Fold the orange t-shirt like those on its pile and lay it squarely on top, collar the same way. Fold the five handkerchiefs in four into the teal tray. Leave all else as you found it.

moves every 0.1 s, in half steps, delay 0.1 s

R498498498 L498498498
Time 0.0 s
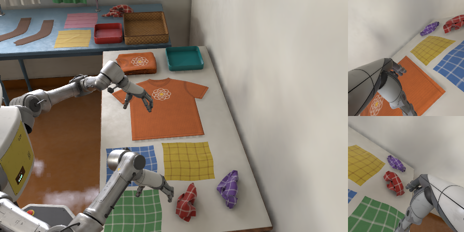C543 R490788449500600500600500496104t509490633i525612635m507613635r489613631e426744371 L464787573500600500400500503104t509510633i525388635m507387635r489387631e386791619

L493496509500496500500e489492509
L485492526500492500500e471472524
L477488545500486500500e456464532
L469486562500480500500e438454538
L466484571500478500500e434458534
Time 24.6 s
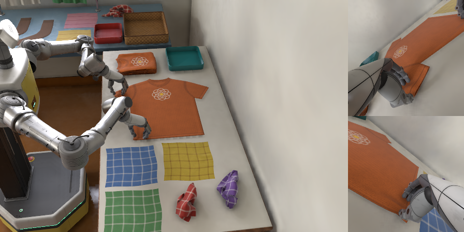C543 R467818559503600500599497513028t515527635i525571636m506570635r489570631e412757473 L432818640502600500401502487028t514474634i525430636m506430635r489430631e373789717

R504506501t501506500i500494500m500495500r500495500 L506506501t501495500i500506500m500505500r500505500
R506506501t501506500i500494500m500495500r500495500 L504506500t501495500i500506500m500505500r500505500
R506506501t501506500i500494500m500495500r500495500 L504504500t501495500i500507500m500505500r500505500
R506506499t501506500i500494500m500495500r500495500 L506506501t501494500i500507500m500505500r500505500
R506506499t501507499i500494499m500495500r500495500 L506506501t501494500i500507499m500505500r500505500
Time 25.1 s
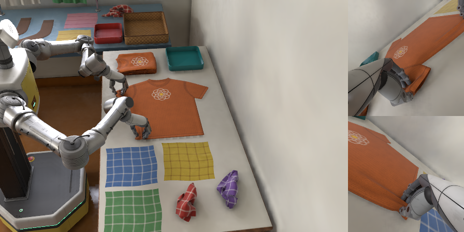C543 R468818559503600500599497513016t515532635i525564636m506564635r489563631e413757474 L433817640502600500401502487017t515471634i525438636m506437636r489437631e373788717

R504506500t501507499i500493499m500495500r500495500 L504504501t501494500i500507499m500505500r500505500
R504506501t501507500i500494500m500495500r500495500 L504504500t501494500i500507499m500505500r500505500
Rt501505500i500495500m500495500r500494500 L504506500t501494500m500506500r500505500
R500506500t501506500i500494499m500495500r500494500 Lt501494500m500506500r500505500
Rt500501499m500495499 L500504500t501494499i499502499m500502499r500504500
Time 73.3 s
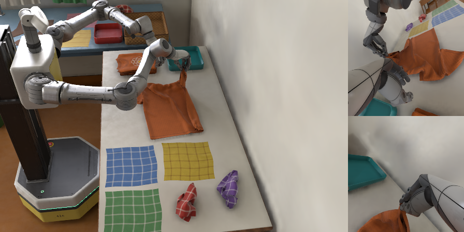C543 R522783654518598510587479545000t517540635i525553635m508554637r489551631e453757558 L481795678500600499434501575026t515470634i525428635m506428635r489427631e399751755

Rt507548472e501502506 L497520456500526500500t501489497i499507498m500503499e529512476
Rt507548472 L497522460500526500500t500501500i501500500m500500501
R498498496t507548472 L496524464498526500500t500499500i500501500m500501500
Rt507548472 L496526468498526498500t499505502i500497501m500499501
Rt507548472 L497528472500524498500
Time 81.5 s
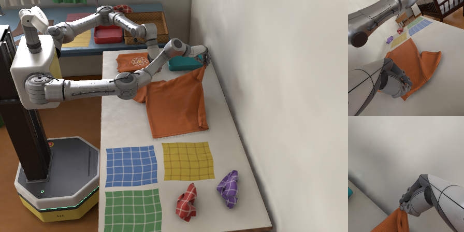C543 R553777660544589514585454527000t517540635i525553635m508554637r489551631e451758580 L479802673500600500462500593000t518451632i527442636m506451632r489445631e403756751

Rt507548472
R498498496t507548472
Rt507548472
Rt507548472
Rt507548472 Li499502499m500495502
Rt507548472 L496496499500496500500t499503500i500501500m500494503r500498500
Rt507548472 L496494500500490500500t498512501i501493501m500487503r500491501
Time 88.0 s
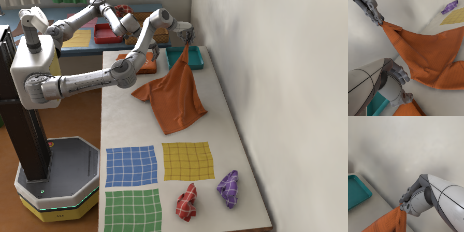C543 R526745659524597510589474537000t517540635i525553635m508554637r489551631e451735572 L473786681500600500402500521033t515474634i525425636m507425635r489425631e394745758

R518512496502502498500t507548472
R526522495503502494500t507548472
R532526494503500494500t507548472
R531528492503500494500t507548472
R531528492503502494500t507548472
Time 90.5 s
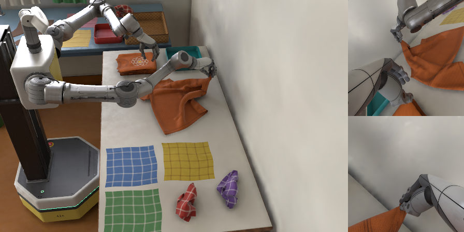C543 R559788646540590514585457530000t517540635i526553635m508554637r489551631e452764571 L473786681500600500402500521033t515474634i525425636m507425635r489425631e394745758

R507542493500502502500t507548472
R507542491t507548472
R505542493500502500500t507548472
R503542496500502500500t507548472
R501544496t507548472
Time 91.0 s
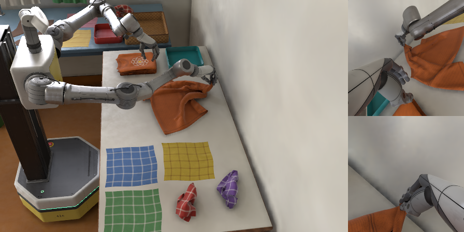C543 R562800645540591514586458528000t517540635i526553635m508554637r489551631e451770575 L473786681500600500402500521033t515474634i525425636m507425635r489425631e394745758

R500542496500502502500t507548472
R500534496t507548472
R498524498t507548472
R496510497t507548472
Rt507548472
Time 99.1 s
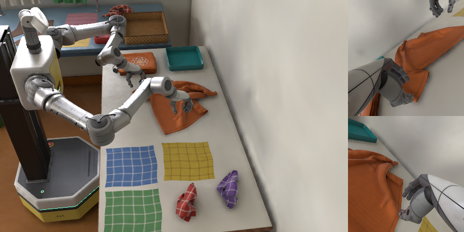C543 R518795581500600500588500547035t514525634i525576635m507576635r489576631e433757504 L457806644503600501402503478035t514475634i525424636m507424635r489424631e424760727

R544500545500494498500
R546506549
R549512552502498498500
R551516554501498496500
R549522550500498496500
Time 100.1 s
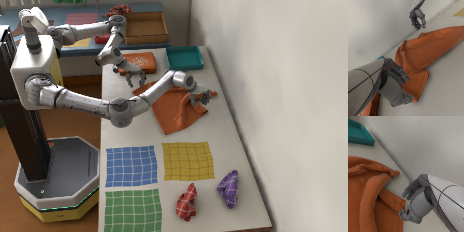C543 R542805605501600502584498554035t514525634i525576635m507576635r489577631e449762537 L457806644503600500402503478035t514475634i525424636m507424635r489424631e424760727

R502552504e500528514
R500550502
R498534500
R496514500
hold
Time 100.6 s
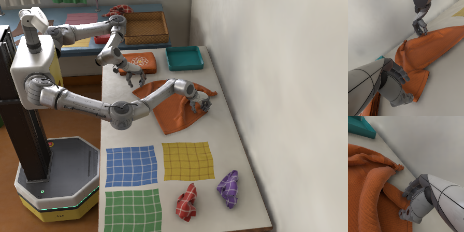C543 R543817606502600502584497554035t514525634i525576635m507576635r489577631e449768539 L457806644503600500402503478035t514475634i525424636m507424635r489424631e424760727

hold
R498498500
Rt500502500i500497500m500497500r500497500
Rt501504500i500495500m500496500r500496500
Ri500495500m500496500r500496500
Rt501504500i500495500m500495500r500496500
Ri500495500m500495500r500496500
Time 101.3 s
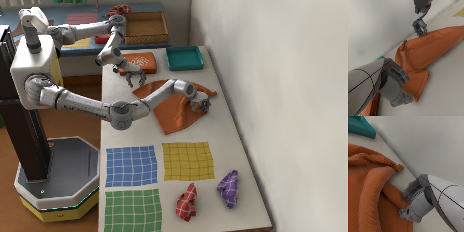C543 R543817606502600502584497554027t515529634i525572635m507573635r489573631e449768539 L457806644503600500402503478035t514475634i525424636m507424635r489424631e424760727

Rt500503500i500495500m500495500r500496500
Rt500503500i500495500m500495500r500496500
Rt500503500i500495500m500495500r500496500
Rt501503500i500494500m500495500r500496500
Rt501503500i500494500m500495500r500496500
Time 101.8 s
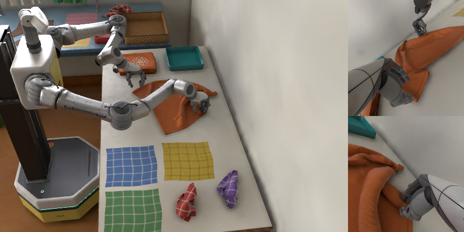C543 R543817606502600502584497554016t516533634i525564636m507565635r489567631e449768539 L457806644503600500402503478035t514475634i525424636m507424635r489424631e424760727

Rt501504500i500494499m500495500r500496500
Ri500494499m500495500r500496500
Rt501504500i500494500m500495500r500496500
Rt501504500m500495500r500495500
Ri500495499m500495500r500495500
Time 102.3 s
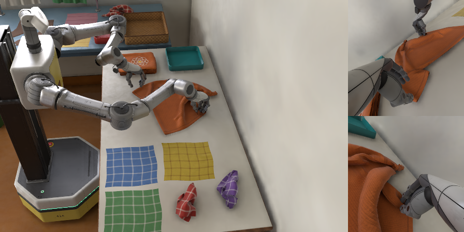C543 R543817606502600502584497554002t517538634i525555636m507557635r489560631e449768539 L457806644503600500402503478035t514475634i525424636m507424635r489424631e424760727

Rt501504501m500495500r500495500
Rt501505500r500495500
Rt501507500r500495500
Rt501510497i499496498m499496498
Rt503527489i496487494m499491495
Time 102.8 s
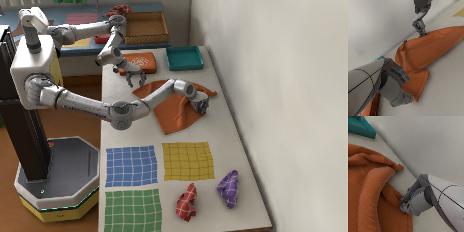C543 R543817606502600502584497554000t517539636i525552635m507553636r489552631e449768539 L457806644503600500402503478035t514475634i525424636m507424635r489424631e424760727

Rt506543477i493479489m498486492
Rt507549471i492477487m498485491
Rt507547472i491479488
Rt507546472
Rt507545472i492476486
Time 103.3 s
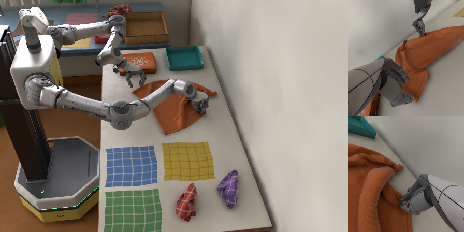C543 R543817606502600502584497554000t517544634i525550635m506551635r489551631e449768539 L457806644503600500402503478035t514475634i525424636m507424635r489424631e424760727

Rt507545472
Rt506545473
Rt506544473
Rt506544473
R498500498t506544473
Rt506544473
Rt506544473
Rt506544473
Rt506544473
R498498500t506544473
R500488500t506544473
R502474498t506544473
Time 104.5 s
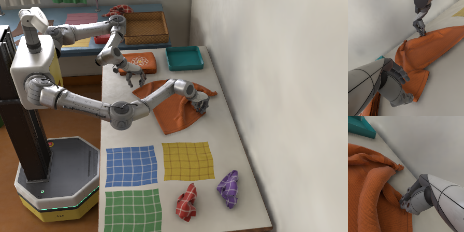C543 R543817605502600502584497554000t517544634i525551635m506551635r489551631e449768539 L457806644503600500402503478035t514475634i525424636m507424635r489424631e424760727

R503460496t506544473
R503452492498500502500t506544473
R505450489t506544473
R506452487t506544473
R506458483t506544473
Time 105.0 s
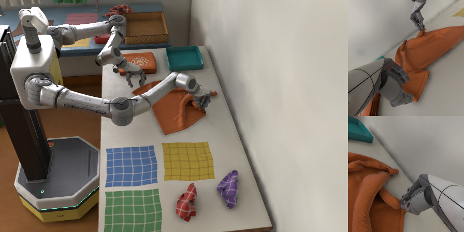C543 R545806603501600501584499554000t517544634i525551635m506551635r489551631e450763540 L457806644503600500402503478035t514475634i525424636m507424635r489424631e424760727

R508460481500500498500t506544473
R507462475502500498500t506544473
R504462469501500496500t506544473
R504464467501500496500t506544473
R506466463501500496500t506544473e499482488
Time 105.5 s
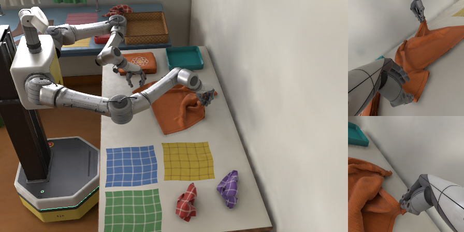C543 R547796597503600502584496554000t517544634i525551635m506551635r489551631e449758537 L457806644503600500402503478035t514475634i525424636m507424635r489424631e424760727

R507468457503500496500t506544473e496484482
R507470455t506544473
R506474451502500498500t506544473
R506476449501500496500t506544473
R504482453t506544473
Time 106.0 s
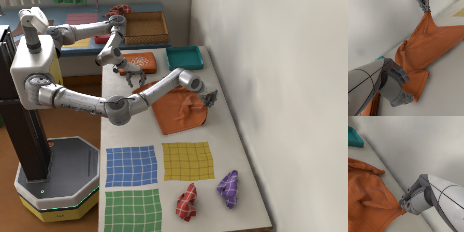C543 R550788584506600504584493554000t517544634i525551635m506551635r489551631e448754531 L457806644503600500402503478035t514475634i525424636m507424635r489424631e424760727

R502488466502500498500t506544473
R500492482t506544473
R499494494t506544473
R498496500t506544473
Rt506544473
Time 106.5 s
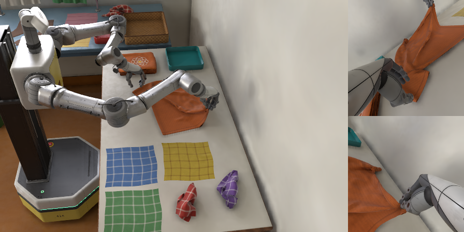C543 R551786578508600505584491554000t517544634i525551635m506551635r489551631e446753528 L457806644503600500402503478035t514475634i525424636m507424635r489424631e424760727

Rt506544473
Rt506544473
Rt506544473
Rt506544473 L498496500
R496496497500502500500t506544473 L503490492500504500500
R495494491t506544473 L508480481500510500500
R496494484500504498500t506544473 L514470468500516500500
R496494480502506498500t506544473 L521462459500520502500
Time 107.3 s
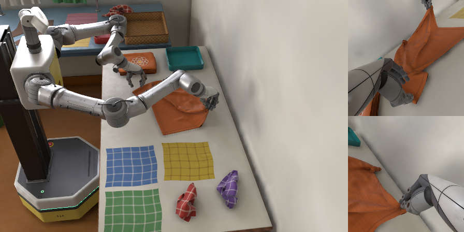C543 R551786577508600505584491553000t517544634i525551635m506551635r489551631e446753527 L458804642502600500402502482035t514475634i525424636m507424635r489424631e424759726

R495492478502506500500t506544473 L523462455500522502500e515470476
R495492478500506500500t506544473 L523466455500522500500
R496492480500506498500t506544473 L525472455498522500500
R496494480500506498500t506544473 L525478455498522502500
R496492480500506500500t506544473 L525484455498520500500
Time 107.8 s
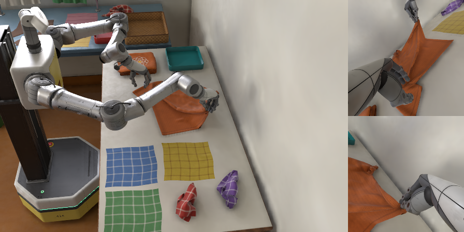C543 R551784571509599505587490548000t518544634i525551635m506551635r489551631e444753522 L464795629501600501400501502035t514475634i525424636m507424635r489424631e428752718

R496492480500506500500t506544473 L522492453498518498500
R495492478500508498500t506544473 L524496453500514498500
R495492478502508498500t506544473 L524498453500510498500
R496492480502506498500t506544473 L524500453498510498500
R496492482500506500500t506544473 L524502453498510498500e512500464
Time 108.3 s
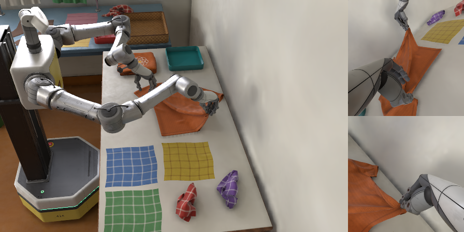C543 R550783564511599505590488542000t518545634i525552635m506551635r489551631e442753518 L472793614500600501402500518035t514475634i525424636m507424635r489424631e433751706

R496492480500506500500t506543473e498494496 L524502453498510498500
R495490478500506498500t506543473e497488492 L524502451498510496500
R496488480500506498500t506543473e497494494 L526502448498510496500
R496492480500506498500t506543473 L526506450500508498500
R496494480500506498500t506543473 L526510450500508498500
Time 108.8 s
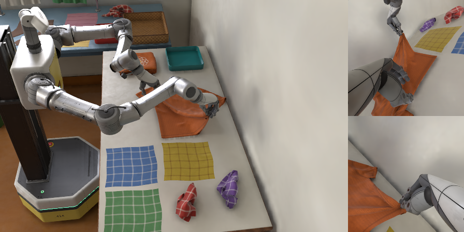C543 R550781559512599504592488537000t518545634i526552635m506551635r489551631e440751515 L479794602501600500404501527035t514475634i525424636m507424635r489424631e435750697

R496494480500506500500t506543473 L526512448498510496500
R496492480500506500500t506543473 L526512448498510496500
R496490480502506498500t506543473 L526514450498510496500
R496492482502506498500t506543473 L521514457498508496500
R497494488500504500500t506543473 L516512468498506498500
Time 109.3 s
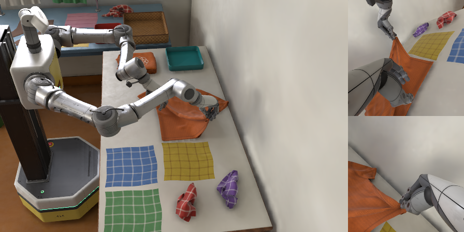C543 R550780553513599504594486532000t518545634i526552635m506551635r489551631e438751511 L487798587502600500407502536035t514475634i525424636m507424635r489424631e437753683

Rt506543473 L508506483
Rt506543473
R496496502t506543473 L498498502500500498500
Rt506542474
Rt506542474
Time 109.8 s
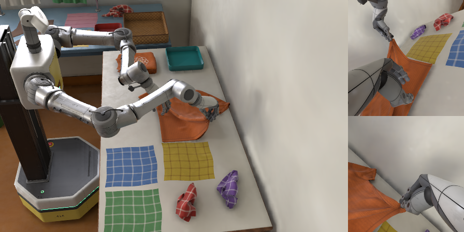C543 R549780551513599504594487530000t518546634i526552635m506551635r489551631e438751511 L490799583503600499408503538035t514475634i525424636m507424635r489424631e437754679

Rt505537476m500496497
Rt505536476
Rt505536476
Rt499497502i498498499m501513506r500504500
Rt499498501i497497498
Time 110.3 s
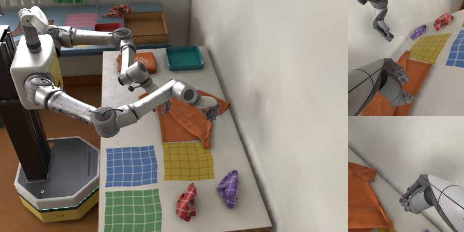C543 R549780551513599504594486530000t519551632i527555636m505540629r489551631e438751511 L490800583503600499408503538035t514475634i525424636m507424635r489424631e437754679

Rt501514494i496488494m501507503
Rt503513493i497487495
Rt504518490i496484493m500501500
Rt502511494i496487495m500502501
Rt501503497i497493497m500504502
Rt499494501i498498500m500506504 L501498490500498500500
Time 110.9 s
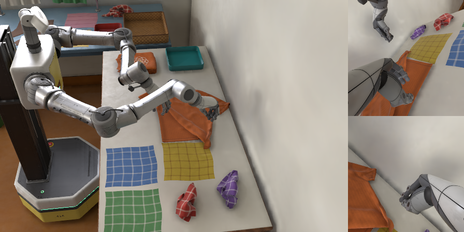C543 R549780551513599504594486530000t519551631i527557636m506547631r489555631e438751511 L490800583503600499408503538035t514475634i525424636m507424635r489424631e437755679

Rt499494501m500507504 L509498473500496500500
Ri499498500 L515502456500494500500
L521506443500492498500
L523508441500490498500
L521510445500490498500
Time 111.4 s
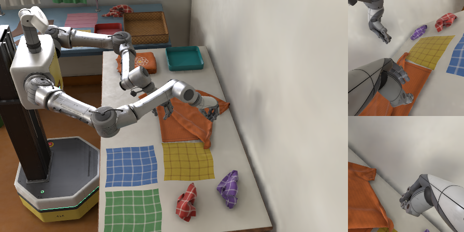C543 R549780551513599504594486530000t518546632i526556636m506551634r489555631e438751511 L493801573503600500406503534035t514475634i525424636m507424635r489424631e437755667

L518514451498490498500e485504427
L515518458498490496500e484498435
L512520464500490496500e482498438
L511522472500490498500e481494444
L509530479500492498500e482498450
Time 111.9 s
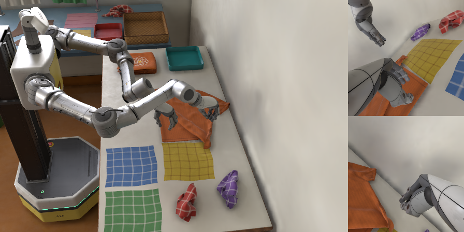C543 R550780551513599504594486530000t518545632i526555636m506554635r489555631e438751511 L499806560503600500403503525035t514475634i525424636m507424635r489424631e433754648

Rt500501500 L508536483e483504458
L505538489e486514469
Ri500499500 L501534496e490524481
Rm500499500 L498524500e493530491
hold
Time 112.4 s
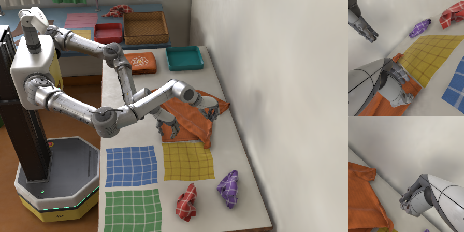C543 R549780551513599504594486530000t518545632i526555636m506554635r489555631e438751511 L501816556503600500402503522035t514475634i525424636m507424635r489424631e429756639

Ri499499499
hold
hold
Rt500501500i499498500
hold
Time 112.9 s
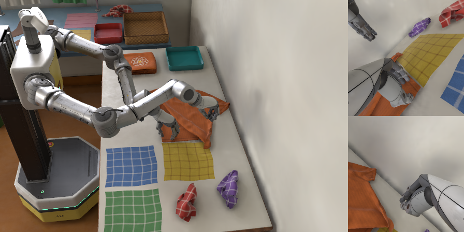C543 R549780551513599504594486530000t518545632i526556636m506553635r489555631e438751511 L501817556504600500402504522035t514475634i525424636m507424635r489424631e429758640

hold
Rt500502500
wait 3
L496498502
L496500502
L497504504
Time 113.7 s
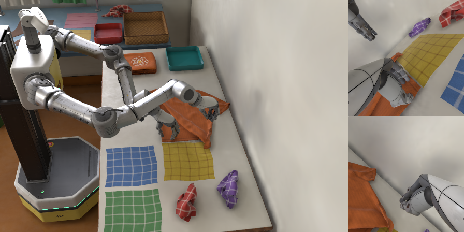C543 R549780551513599504594486530000t518545633i525555636m506554635r489555631e438751511 L501817556504600500402504522035t514475634i525424636m507424635r489424631e429758640

L498504502
L498504502
L496506502
hold
hold
L498504502t500498500i500502500m500502500r500501500
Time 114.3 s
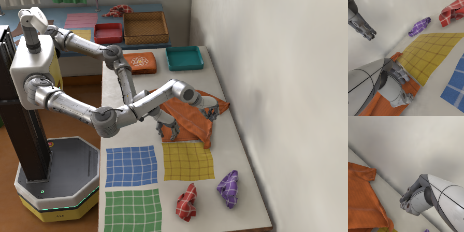C543 R549780551513599504594486530000t518545633i525555636m506554635r489555631e438751511 L501818556503600500402503522034t514474634i525424636m507424635r489424631e429758639

L500504502t501495500i500505500m500505500r500504500
Li500505500
L500506502t501495500i500505500m500505500r500504500
L500504500t501495500i500506500m500505500r500504500
L500504500m500505500r500504500
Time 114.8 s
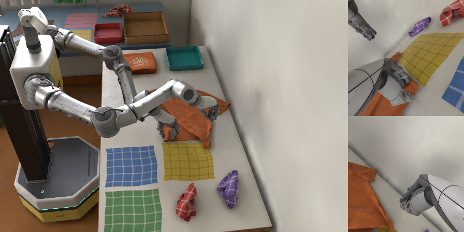C543 R549780551513599504594486530000t518545633i525555636m506554635r489555631e438751511 L502818556503600500402503522024t515470634i525430636m507430635r489429631e429758639

L502504502t501495500i500506500m500505500r500504500
Lt501495500i500506500m500505500r500504500
L500506502t501495500i500506500m500505500r500504500
L500504502t501495500i500506500m500505500r500504500
L500504502t501495500i500507500m500505500r500504500
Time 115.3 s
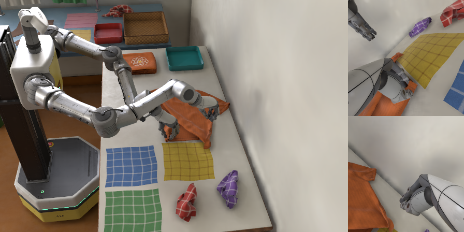C543 R549780551513599504594486530000t518545633i525555636m506554635r489555631e438751511 L503818556504600500402504522011t516465635i525438636m507437635r489435631e429759638

L500506502t501495500i500507500m500505500r500504500
L500506502t501495500i500507499m500505500r500504500
Lt501494500i500507498m500506500r500504500
Ri500497499 Lt501494500m500506500r500505500
Lt500498499m500506499r500505500
